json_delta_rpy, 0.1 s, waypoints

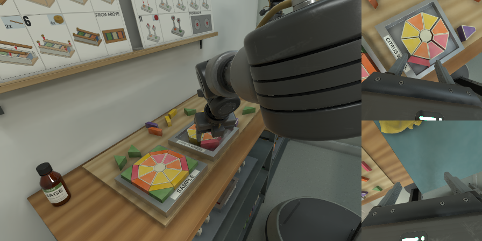R 545 -252 275, 0 0 -100, 0 -100 0, 110. L 360 440 67, 44 -26 -86, -51 -86 1, 70. Base. Camera -9 827 420, 71 -52 -47, -63 -77 -10

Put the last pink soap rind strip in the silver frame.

{"right": {"position": {"x": 0.9, "y": -0.5, "z": -0.6}}, "left": {"position": {"x": 22.3, "y": -33.6, "z": 4.0}, "rotation": {"roll": 0.7, "pitch": 3.1, "yaw": 4.4}}}
